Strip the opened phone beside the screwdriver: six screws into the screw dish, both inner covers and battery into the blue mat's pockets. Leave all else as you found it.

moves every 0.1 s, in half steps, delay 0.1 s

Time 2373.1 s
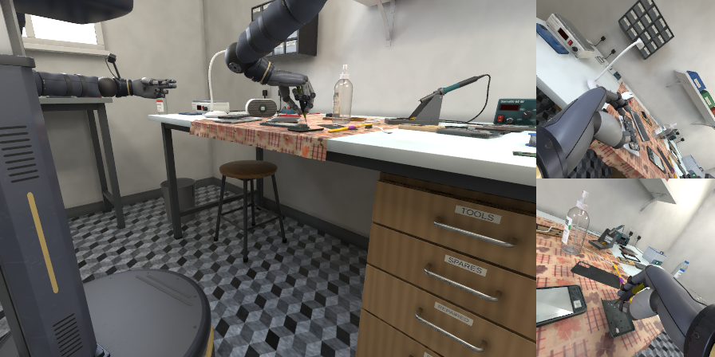C517 R523507452540589521591459501005t515536624i524556626m507554625r490542559l479541553e525444382 L403486529597500475475500403035t515478624i524428625m506428625r490460566l478461559e312483448

R501500498502500501500r500499501l500499501
R504504493503500509500
R509506487506500520500
R512508482507500526500
R511506483508500524500
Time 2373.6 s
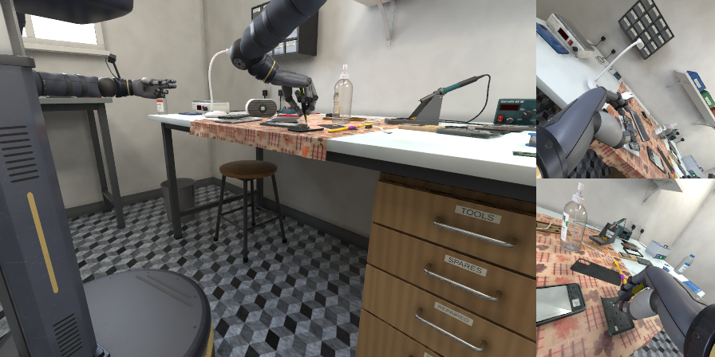C517 R524508450531592524595468500005t515536625i524557626m506554625r490541560l478540554e525441378 L403486529597500475475500403035t515478624i524428625m506428625r490460566l478461559e312483448

R506506490505500515500m501499499r499500501
R502504497t500504499l501500501
R500504500
R500504500r500500501
R501502498503498502500t501505499
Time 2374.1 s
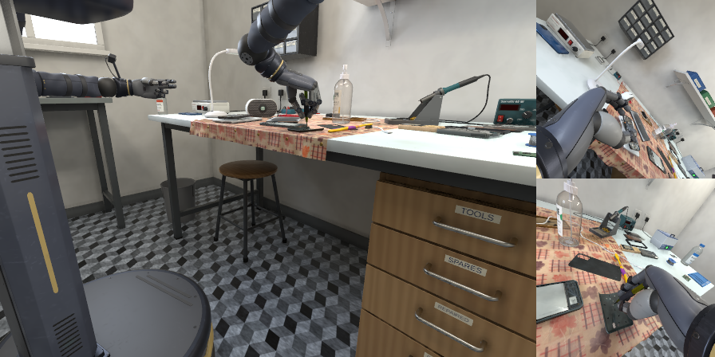C517 R525510448522594527597477499005t515536625i524557626m507555625r490541561l479540555e526438372 L403486529597500475475500403035t515478624i524428625m506428625r490460566l478461559e312483448

R502500497507498507500
R502502497509500508500m499498499r500500499
R504502498507500507500
R504502498507500507500t500504499
R502502497507500507500t500503499m500499500r500500501
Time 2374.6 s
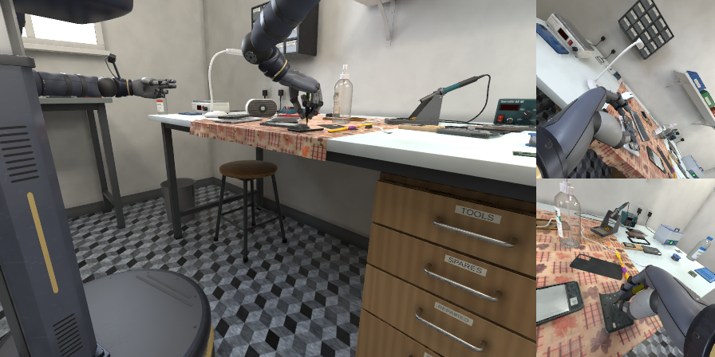C517 R526510448517593533599483498005t515536625i524557626m506555625r490541561l479540555e526436368 L403486529597500475475500403035t515478624i524428625m506428625r490460566l478461559e312483448

R502502497507500507500l500500501
R504502498507500507500
R504504498509500508500r500500501
R504504498509498508500
R504504498507498507500t501504499m500498499
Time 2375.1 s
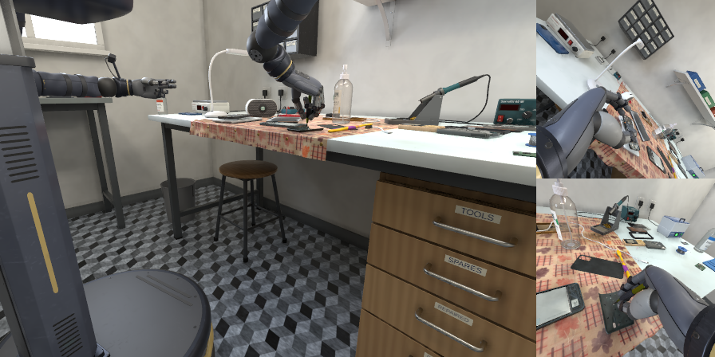C517 R526510447510591541599490497005t515536625i524557626m506555625r490541562l479540556e526433364 L403486529597500475475500403035t515478624i524428625m506428625r490460566l478461559e312483448

R501504498506500506500r500500499
R501502498504500505500t501505499
Rl500500499
R500502500500500500500r500500499
hold
